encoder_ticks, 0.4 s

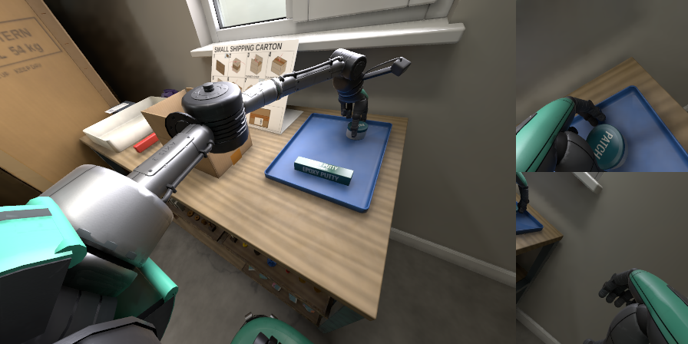R joints 52 63 -17 121 54 -72 28, 587 -271 131, 26 4 -96, 95 16 26, 61, tips 15 9 124, 21 85 125, 4 85 126, -12 85 122, -27 87 109. L joints 108 17 -93 45 85 -58 35, 763 99 34, -13 -18 -98, -99 0 13, 76, tips 14 -2 124, 24 -92 126, 7 -93 126, -10 -40 66, -21 -39 60. Torso joints 122. Base. Head 34 31. Camera 203 51 374, 53 49 -70, 54 -82 -17
2635,2759,1857,3421,2666,1227,2367,61,15,9,124,21,85,125,4,85,126,-12,85,122,-27,87,109,3277,2241,988,2565,3017,1383,2441,76,14,-2,124,24,-92,126,7,-93,126,-10,-40,66,-21,-39,60,122,0,0,2048,2440,2397

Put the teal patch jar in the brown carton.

2635,2759,1857,3421,2666,1227,2367,61,15,9,124,21,85,125,4,85,126,-12,84,122,-27,87,109,3277,2241,988,2565,3017,1383,2441,52,15,-15,124,24,-81,126,7,-80,126,-10,-40,66,-21,-39,60,122,0,0,2048,2440,2397
